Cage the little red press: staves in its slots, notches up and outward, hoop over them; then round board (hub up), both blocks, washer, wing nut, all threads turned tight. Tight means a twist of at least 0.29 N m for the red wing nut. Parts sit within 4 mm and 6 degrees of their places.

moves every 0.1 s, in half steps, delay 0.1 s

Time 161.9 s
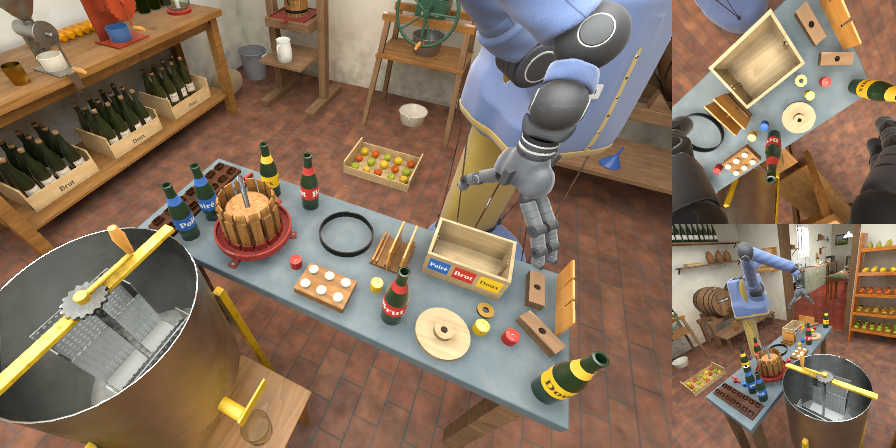C548 R591627369501600496540496409152t500381657i515619660m485618660e537499461

hold
hold
hold
R489482512t500505505i500494503m500494503
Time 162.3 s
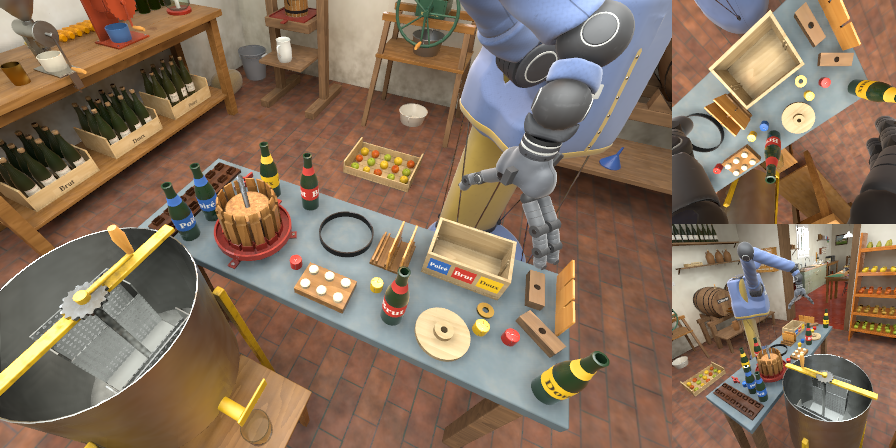C548 R591626369501600496540496409152t500381657i515619660m485618660e537499461

R474472523
R452484539500502500500t500506505i500495503m500494503
R431506552t500505504i500495503m500496503
R415526561503504501500i500498501m500498501e458536572
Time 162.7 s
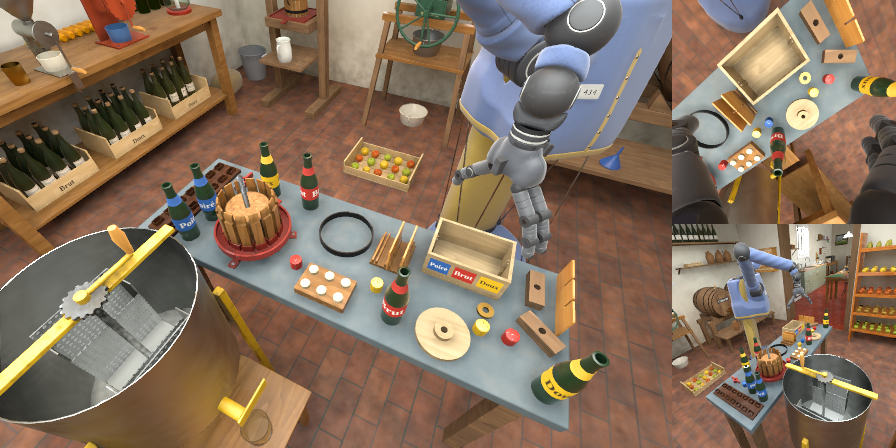C548 R583624375501600496540495408152t500387662i515613663m485612663e531502474

R406540566i500498501m500498502e463536575
R406550568503504501500t500502502i500499500m500497502e467536574
R408556567501504502500t500505503i500497502m500495503e474530569
R408560567501504504500t500501500i500499501m500499500
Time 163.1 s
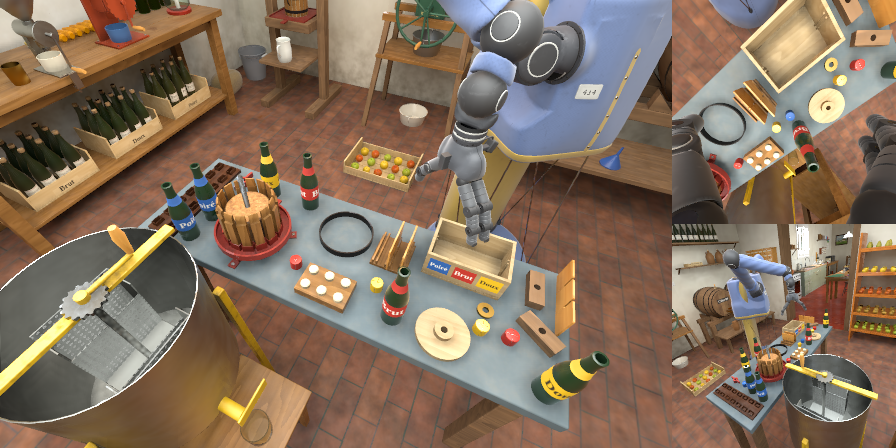C548 R565632387502600496538496407152t500389664i515610664m485609665e525508487

R408562567503506503500t500499499m500501499
R410566567503506503500
R410570567503504503500
R411570564501504504500m500501500
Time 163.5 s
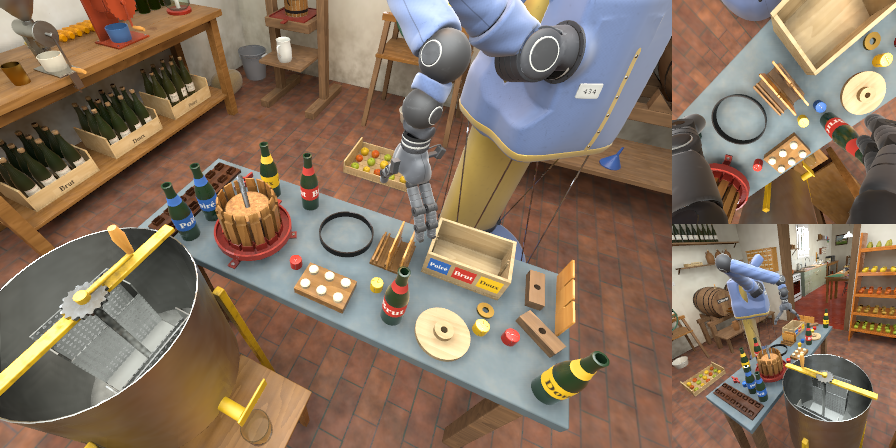C548 R544647401502600498534497406152t500390664i515609665m485608666e521513501

R413574562501506502500
R418580560501506502500
R423582554501504502500e490520501
R435584546501504502500e484526490
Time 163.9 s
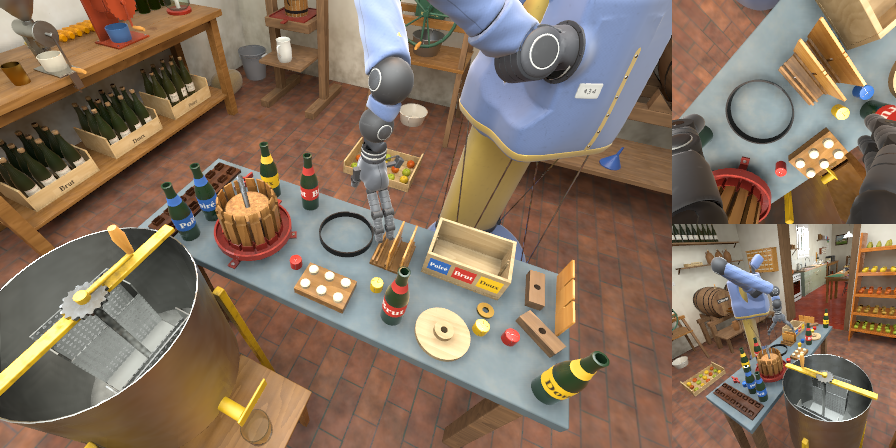C548 R523666416501600499531498405152t500390664i515609665m485609666e519518508

R451584537e478538484
R471580522501502504500
R490572509
R501556502501502502500
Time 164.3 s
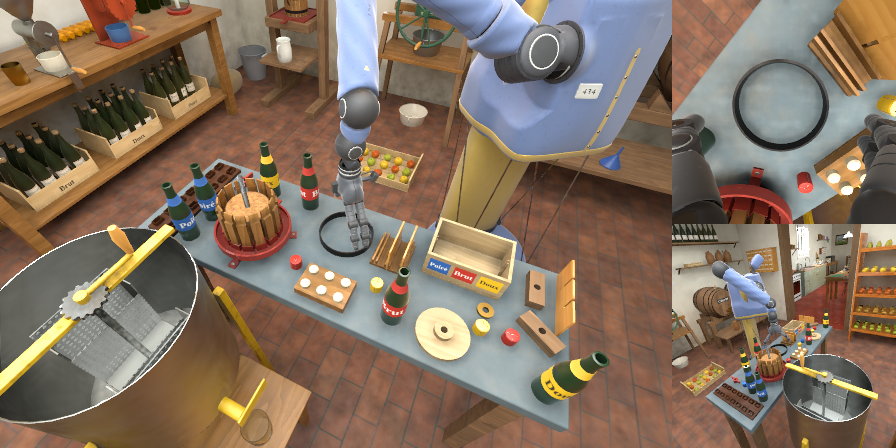C548 R513685422501600500529500404152t500390664i515609665m485609666e514526504

R504540501
R503520501
R503504501
hold
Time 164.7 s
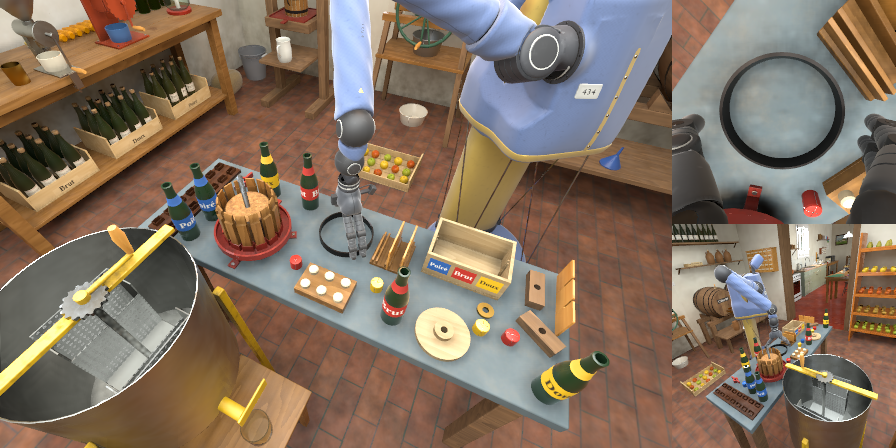C548 R513693422500600500528500404152t500390664i515609665m485609666e512529501

hold
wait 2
R500498500
R499498498
hold
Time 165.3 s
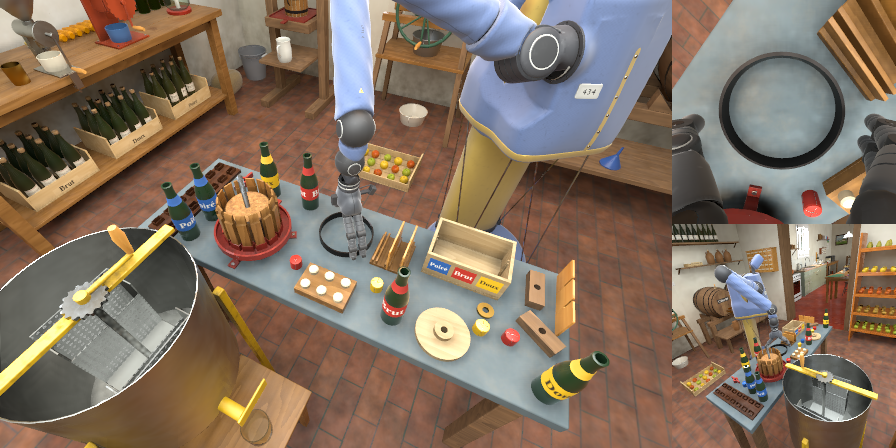C548 R513693422500600500528500404152t500390664i515609665m485609666e512529501

hold
R501496502
hold
R501500504
R502504508
R502508508
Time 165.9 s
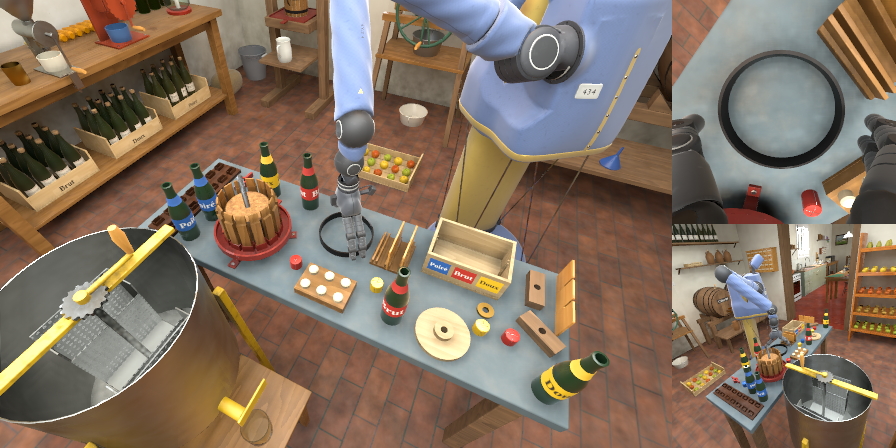C548 R512693422500600500528500404152t500390664i515609665m485609666e512529501

R501514504
R501516502
R503514501
R503508501
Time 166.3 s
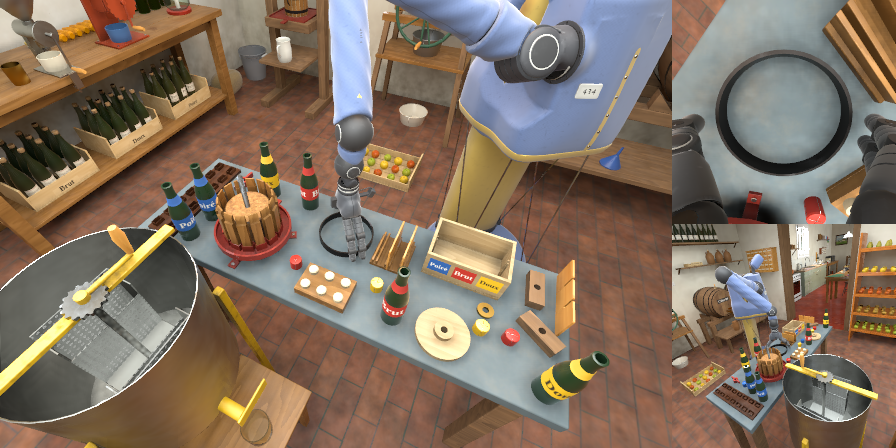C548 R512697423500600500528500404152t500390664i515609665m485609666e512531500

hold
hold
hold
Rt500507505i500492506m500492506
Rt500511508i500488509m500487509
